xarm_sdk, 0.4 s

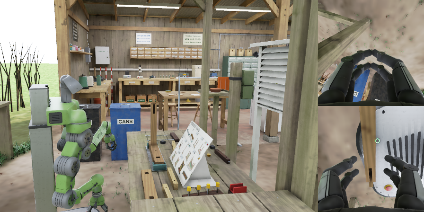R 181 -84 346, -1 -1 -100, -97 26 0, 64, tips 18 -40 146, 18 40 147, -18 40 147, -18 -40 146. L 412 500 594, 26 32 -91, -97 7 -25, 0, tips 19 8 146, 18 -5 146, -18 -7 145, -18 6 145. Base. Camera -41 -1638 1364, 38 91 -18, 92 -39 1
right.set_servo_cartesian([181.1, -84.1, 345.9, 179.8, -0.6, -105.0])
right.set_gripper_position(431)
right.move_thumb(18.5, -39.9, 146.4)
right.move_index(18.4, 40.0, 146.7)
right.move_middle(-18.4, 40.4, 146.8)
right.move_ring(-18.4, -39.6, 146.2)
left.set_servo_cartesian([412.0, 499.5, 593.7, -164.5, 18.8, -88.8])
left.set_gripper_position(0)
left.move_thumb(18.8, 8.4, 146.3)
left.move_index(18.4, -4.7, 146.1)
left.move_middle(-18.4, -6.7, 145.5)
left.move_ring(-18.4, 6.4, 145.4)
base.move(0.0, 0.0, 0.0)

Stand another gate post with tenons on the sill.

right.set_servo_cartesian([185.1, -86.2, 299.9, 180.1, -2.1, -104.5])
right.move_thumb(18.5, -39.5, 146.4)
right.move_index(18.4, 39.8, 146.7)
right.move_middle(-18.4, 40.1, 146.8)
right.move_ring(-18.4, -39.4, 146.2)
left.set_servo_cartesian([412.1, 499.4, 593.0, -164.6, 18.7, -88.9])
left.move_thumb(18.8, 6.3, 145.4)
left.move_index(18.4, -0.9, 144.6)
left.move_middle(-18.4, -2.9, 144.6)
left.move_ring(-18.4, 3.2, 144.0)
